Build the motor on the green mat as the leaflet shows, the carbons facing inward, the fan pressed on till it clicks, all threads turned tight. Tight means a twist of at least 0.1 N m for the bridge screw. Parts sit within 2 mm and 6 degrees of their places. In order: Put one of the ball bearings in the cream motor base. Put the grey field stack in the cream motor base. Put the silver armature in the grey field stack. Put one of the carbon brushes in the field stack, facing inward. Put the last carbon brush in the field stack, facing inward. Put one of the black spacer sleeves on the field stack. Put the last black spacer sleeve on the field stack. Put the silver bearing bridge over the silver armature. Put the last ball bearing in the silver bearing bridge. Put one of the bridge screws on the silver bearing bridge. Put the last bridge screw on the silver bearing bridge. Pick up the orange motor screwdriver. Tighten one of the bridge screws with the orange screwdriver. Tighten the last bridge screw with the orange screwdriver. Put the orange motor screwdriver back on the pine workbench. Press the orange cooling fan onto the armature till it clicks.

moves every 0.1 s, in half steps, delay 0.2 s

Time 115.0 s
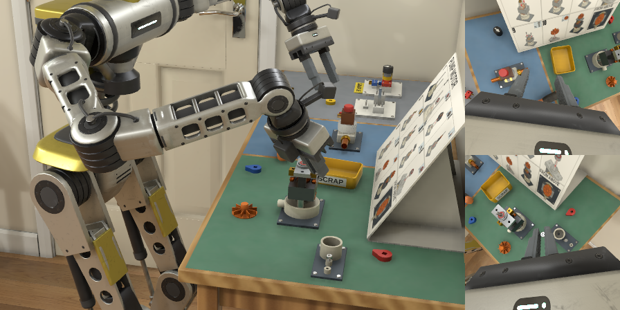C525 R547647566542582539569499427009e456623530 L562645663540584464433500426052e519600752

R484508587500488500500
R487522570501490498500
R493528543503494500500
R496528517500496500500
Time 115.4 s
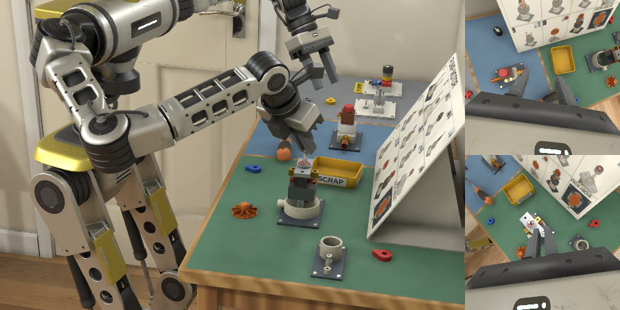C525 R544648582539582542574499433009e458625533 L562645663540584464433500426052e519600752

R499522504500498500500
R500512500
hold
hold
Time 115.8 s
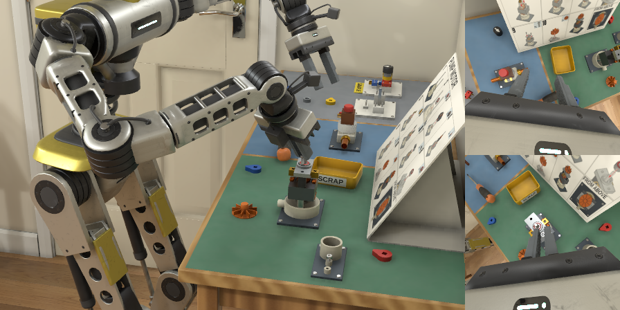C525 R543653585538582543575500434009e458627533 L562644663541584464433500426052e519600752

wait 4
R501502498
R501504498
R501508498
R501510498
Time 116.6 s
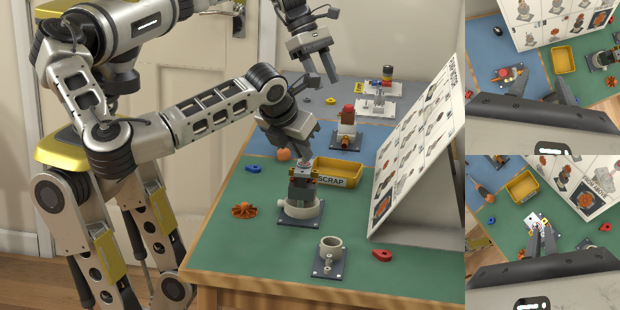C525 R543654584538582543575500434009e458628533 L562645663541584464433500426052e519600752

R500510500
R500510500
R500512500
R500512500
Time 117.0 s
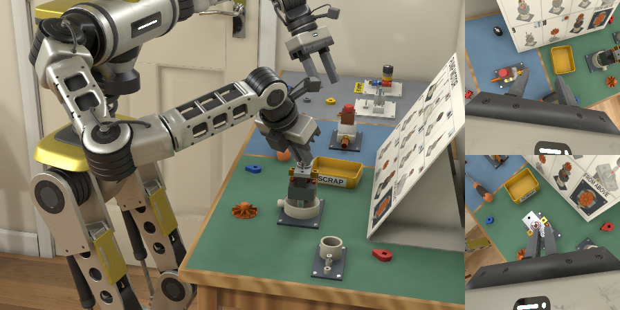C525 R543656584538582543575500434009e458628533 L562645663541584464433500426052e519600752

R500512500
R500512500
R498512499
R498516499499500502500
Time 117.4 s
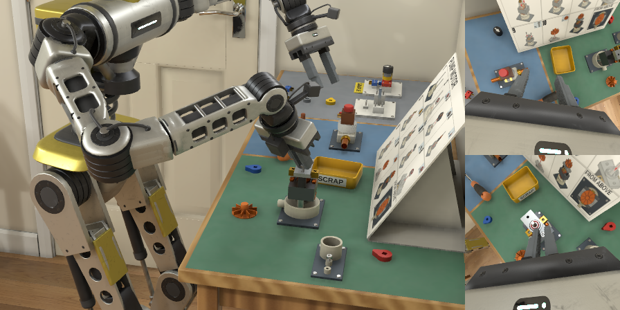C525 R543657584539581543575499434009e457629534 L562644663541584464433500426052e519600752

R500500500499500502500
hold
hold
hold
